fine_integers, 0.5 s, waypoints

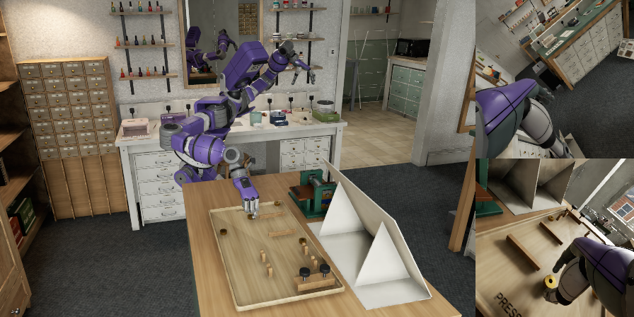R 359 -607 893, -1 0 -100, 70 -72 0, 20, tips 15 23 124, 15 71 125, 6 43 74, -10 40 66. L 402 381 1205, 0 0 -100, -94 -34 0, 96, tips 15 12 123, 21 -106 124, 4 -106 125, -13 -107 122. Base. Camera 679 -1718 1580, -29 88 -37, 95 30 -2
35884,-60672,89304,-29113,-11777,104,1960,1518,2257,12437,1539,7096,12531,579,4336,7431,-980,4050,6556,40237,38055,120509,25709,-18020,-23,9600,1511,1202,12308,2107,-10569,12422,400,-10623,12529,-1251,-10688,12155,0,0,0

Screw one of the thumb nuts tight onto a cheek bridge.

35926,-60695,88117,-29123,-11788,75,1473,1518,2757,12437,1539,6696,12531,568,4337,7442,-982,4049,6565,40233,38074,120504,25710,-18021,-23,9600,1511,1199,12309,2107,-10568,12422,400,-10622,12529,-1251,-10687,12155,-5,-5,0
